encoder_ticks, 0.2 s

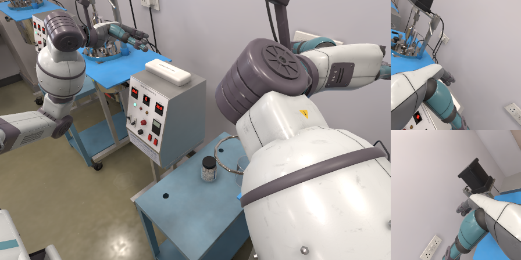R joints 123 73 -63 131 40 -80 146, 705 -322 1393, 87 43 -25, 45 -89 0, 119, tips 21 -12 152, 30 128 154, 6 129 154. L joints 70 39 -4 136 32 -102 111, 688 271 1255, 71 -57 -41, -58 -80 13, 119, tips 21 13 152, 30 -130 154, 6 -130 154. Torso joints 420. Camera 229 -436 1579, 53 52 -67, 70 -71 -1
3445,2882,1336,3539,2501,1140,3709,119,21,-12,152,30,128,154,6,129,154,2842,2488,2006,3600,2411,888,3309,119,21,13,152,30,-130,154,6,-130,154,420

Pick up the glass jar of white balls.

3433,2874,1343,3530,2570,1167,3701,103,21,-2,153,30,118,155,6,119,154,2851,2460,1937,3625,2341,866,3339,119,21,13,152,30,-130,154,6,-130,154,420
